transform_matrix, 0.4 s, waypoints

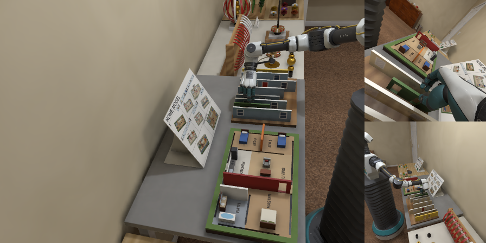R 359 -528 116, 7 11 -99, 48 87 13, 13, tips 15 33 124, 24 61 126, 6 61 126, -10 40 66, -22 39 59. Base. Camera 909 710 1078, -11 -77 -62, -96 24 -12
matrix: -0.873 0.483 0.066 0.359 0.488 0.866 0.112 -0.528 -0.003 0.130 -0.991 0.116; gripper: 0.013; thumb: 0.015 0.033 0.124; index: 0.024 0.061 0.126; middle: 0.006 0.061 0.126; ring: -0.010 0.040 0.066; little: -0.022 0.039 0.059
base: 0.000 0.000 0.000

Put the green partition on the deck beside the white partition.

matrix: -0.873 0.484 0.058 0.357 0.488 0.868 0.098 -0.526 -0.003 0.114 -0.994 0.084; gripper: 0.014; ring: -0.010 0.040 0.065; little: -0.021 0.039 0.059
